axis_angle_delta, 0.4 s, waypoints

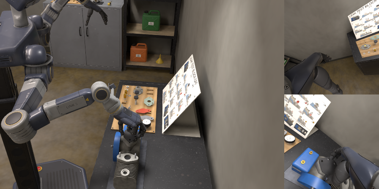R 409 -501 152, 2 0 -100, 93 -38 1, 54, tips 15 11 124, 23 80 125, 6 80 125, -10 42 58, -21 41 53. L 422 298 359, 0 0 -100, -100 0 0, 96, tips 15 12 123, 21 -106 124, 4 -106 125, -13 -107 122, -28 -104 102. Base. Camera 155 -1294 887, 29 79 -55, 95 -32 4

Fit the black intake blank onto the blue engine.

right position: -0.1 0.0 -0.5; gripper: 3.9; thumb: 0.0 0.6 -0.1; index: 0.0 -0.2 0.0; middle: 0.0 -0.3 0.0; ring: 0.1 -0.1 0.1; little: 0.1 0.0 0.0
left position: 0.0 0.0 0.0; rotation: -0.41 -0.91 -0.11 0.1
base: 0.0 -0.1 0.0
